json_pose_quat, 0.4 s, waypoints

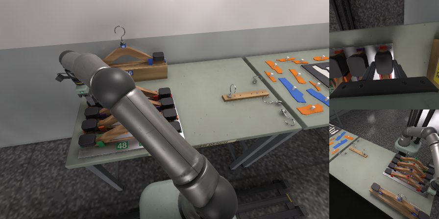R 562 417 70, 0 0 -100, 100 0 0, 47. Base. Camera 6 137 626, 61 -10 -79, -16 -99 0
{"arm": {"position": [0.562, 0.417, 0.070], "rotation": [0.000, -0.706, -0.708, 0.000], "gripper": 0.047}, "base": [0.000, 0.000, 0.000]}

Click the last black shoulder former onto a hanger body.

{"arm": {"position": [0.562, 0.416, 0.079], "rotation": [0.001, -0.707, -0.708, 0.002], "gripper": 0.037}}
